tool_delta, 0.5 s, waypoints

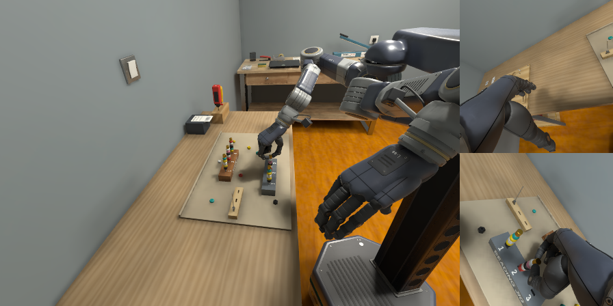R 113 495 699, 0 100 0, -95 0 -30, 2, tips 17 33 106, 18 58 108, 7 44 69, -10 41 62, -22 40 56. L 189 314 260, 0 100 0, 99 0 15, 96, tips 15 12 123, 21 -106 124, 4 -106 125, -13 -107 122, -28 -104 102. Base. Camera 1402, -4 55 84, 100 8 0

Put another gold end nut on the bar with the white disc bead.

R500500501500500500507t500495500i499505500m500500500r500500500l500500500 L500500500500500500500 B500500500
